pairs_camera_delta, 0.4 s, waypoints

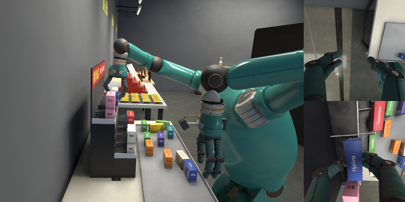R -179 -29 1171, -16 97 20, 98 13 13, 32, tips 0 -24 146, 12 24 147, -12 25 147. L 145 174 653, -6 98 21, -11 -22 97, 62, tips 0 40 145, 12 -39 146, -12 -39 146. Base. Camera 1293, 6 -97 -21

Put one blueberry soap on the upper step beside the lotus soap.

R: position x=-11 y=+2 z=-2 rotation rx=+0.1 ry=-0.4 rz=+0.4 grip=-14 thumb thumb_x=+0 thumb_y=+9 thumb_z=-3 index index_x=+0 index_y=-8 index_z=-2 middle middle_x=+0 middle_y=-7 middle_z=-2 | L: position x=+0 y=+0 z=+0 grip=-1 thumb thumb_x=+0 thumb_y=-1 thumb_z=+1 index index_x=+0 index_y=+1 index_z=+0 middle middle_x=+0 middle_y=+1 middle_z=+0
